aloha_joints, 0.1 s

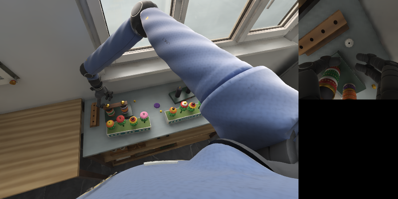R joints 91 -6 -131 77 -49 10 -145, 752 173 817, -1 0 -100, 78 -62 -1, 38, tips 0 -31 159, 15 29 160, -15 29 160. Torso joints 851. Base. Head -15 55. Camera 129 -19 1656, 55 -15 -82, -26 -97 0
[1.592, -0.112, -2.295, 1.337, -0.858, 0.177, -2.531, 0.25, 0.000, -0.031, 0.159, 0.015, 0.029, 0.160, -0.015, 0.029, 0.160, 0.851, 0.000, 0.000, 0.000, -0.262, 0.960]

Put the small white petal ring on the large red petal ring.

[1.587, -0.112, -2.300, 1.338, -0.849, 0.164, -2.538, 0.25, 0.000, -0.030, 0.158, 0.015, 0.029, 0.160, -0.015, 0.029, 0.160, 0.851, 0.000, 0.000, 0.000, -0.260, 0.959]
